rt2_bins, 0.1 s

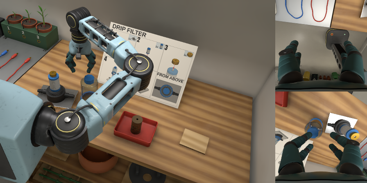R 476 -95 198, 0 0 -100, -32 95 0, 44, tips 19 -30 131, 19 30 131, -19 30 131, -19 -31 131. L 287 330 234, 0 0 -100, 0 -100 0, 112, tips 19 66 131, 19 -66 131, -19 -66 131, -19 66 131. Base. Camera -304 -441 896, 71 9 -69, 23 -97 11

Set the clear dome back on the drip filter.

0 129 124 126 129 127 158 155 128 128 128 128 128 128 128 128 128 128 128 128 128 128 128 128 128 128 0 128 128 128 128 128 128 128 128 128 128 128 128 128 128 128
